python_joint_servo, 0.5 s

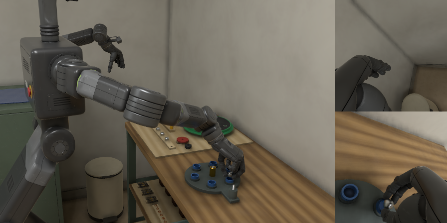R joints 86 75 -108 100 -136 62 -90, 460 -494 50, 0 0 -100, 69 -72 0, 14, tips 15 32 124, 24 61 125, 6 60 125, -10 42 57, -21 41 52. L joints 32 80 -18 123 56 -92 64, 400 427 224, 0 0 -100, -85 -53 0, 96, tips 15 12 123, 21 -106 124, 4 -106 125, -13 -107 122, -28 -104 102. Torso joints 354. Base. Camera -253 -1316 668, 46 82 -35, 88 -48 3
right.servo_j([1.495, 1.304, -1.886, 1.738, -2.372, 1.080, -1.569])
right.gripper.move(0.014)
right.move_thumb(0.015, 0.032, 0.124)
right.move_index(0.024, 0.061, 0.125)
right.move_middle(0.006, 0.060, 0.125)
right.move_ring(-0.010, 0.042, 0.057)
right.move_little(-0.021, 0.041, 0.052)
left.servo_j([0.562, 1.397, -0.308, 2.149, 0.983, -1.600, 1.113])
left.gripper.move(0.096)
left.move_thumb(0.015, 0.012, 0.123)
left.move_index(0.021, -0.106, 0.124)
left.move_middle(0.004, -0.106, 0.125)
left.move_ring(-0.013, -0.107, 0.122)
left.move_little(-0.028, -0.104, 0.102)
torso.move(0.354)
base.move(0.000, 0.000, 0.000)

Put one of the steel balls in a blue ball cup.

right.servo_j([1.485, 1.300, -1.888, 1.732, -2.380, 1.070, -1.560])
right.gripper.move(0.019)
right.move_thumb(0.015, 0.029, 0.124)
right.move_index(0.024, 0.064, 0.125)
right.move_middle(0.006, 0.063, 0.125)
right.move_ring(-0.010, 0.041, 0.058)
